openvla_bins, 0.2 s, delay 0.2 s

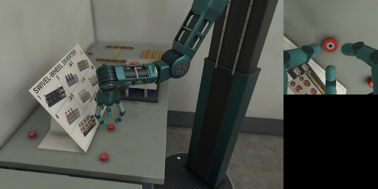R -130 99 897, -1 84 55, 22 53 -82, 38, tips 0 -27 152, 24 14 152, -23 13 152. Base. Camera 632, 1 -84 -55

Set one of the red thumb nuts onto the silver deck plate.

128 141 137 128 128 128 66 128 128 128 128 128 128 128 128 128 128 128 128
